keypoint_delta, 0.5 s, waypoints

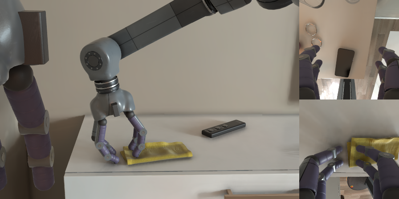R -65 421 899, 20 98 6, 94 -21 28, 35, tips 22 -26 175, 22 28 176, -22 28 176, -22 -27 176. L -115 168 219, 0 100 0, -5 0 100, 151, tips 22 88 176, 22 -88 176, -22 -88 176, -22 88 176. Camera 444, 0 29 96, 100 -1 0

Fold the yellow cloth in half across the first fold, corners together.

R501503500507499502495501498t500503500i500496500m500495500r500504500 L500500501
